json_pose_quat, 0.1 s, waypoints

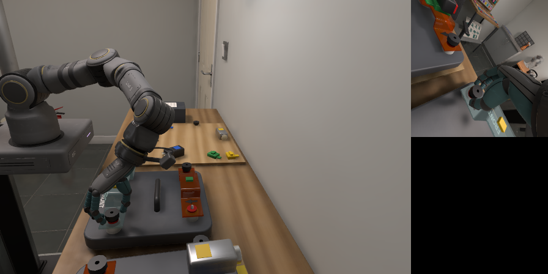R 366 -373 75, 2 1 -100, -90 -44 -2, 30, tips 9 18 104, 20 60 105, 4 61 105. Base. Camera 484 -784 424, 14 91 -40, 99 -13 5
{"arm": {"position": [0.366, -0.373, 0.075], "rotation": [0.007, -0.849, 0.528, -0.006], "gripper": 0.030, "thumb": [0.009, 0.018, 0.104], "index": [0.020, 0.060, 0.105], "middle": [0.004, 0.061, 0.105]}, "base": [0.000, 0.000, 0.000]}

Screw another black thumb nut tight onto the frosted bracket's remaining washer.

{"arm": {"position": [0.365, -0.372, 0.076], "rotation": [0.002, -0.944, 0.329, -0.001], "gripper": 0.038, "thumb": [0.011, 0.015, 0.104], "index": [0.020, 0.065, 0.105], "middle": [0.005, 0.066, 0.105]}, "base": [0.000, -0.001, 0.000]}
